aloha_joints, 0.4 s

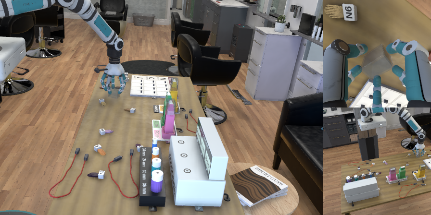R joints -45 72 62 0 46 -16, 538 474 45, 0 0 -100, 50 87 0, 68, tips 0 -42 146, 40 -13 147, 24 34 147, -24 34 147, -40 -13 147. Torso joints 846. Camera 517 -1210 703, 16 90 -41, 99 -13 8
[-0.779, 1.251, 1.074, 0.002, 0.809, -0.274, 0.43, 0.000, -0.042, 0.146, 0.040, -0.013, 0.147, 0.024, 0.034, 0.147, -0.024, 0.034, 0.147, -0.040, -0.013, 0.147, 0.846]

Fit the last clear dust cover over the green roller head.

[-0.779, 1.250, 1.075, 0.002, 0.809, -0.275, 0.34, 0.000, -0.036, 0.146, 0.033, -0.010, 0.147, 0.020, 0.027, 0.147, -0.020, 0.026, 0.147, -0.033, -0.010, 0.147, 0.846]
